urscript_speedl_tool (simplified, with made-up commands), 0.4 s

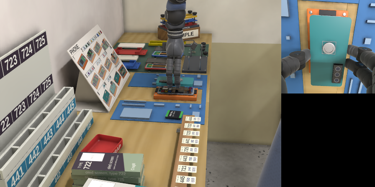R 118 584 1418, 0 100 0, -19 0 -98, 64, tips 0 -43 176, 15 43 178, -15 43 178. Camera 657, -1 41 91, 100 4 0

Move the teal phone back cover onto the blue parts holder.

speedl(in_tool([-0.098, 0.148, 0.001, 0.00, 0.01, 0.10]), a=5)
rq_move(173)
set_thumb([0.000, 0.000, 0.000])
set_index([0.000, 0.000, 0.000])
set_middle([0.000, 0.000, 0.000])
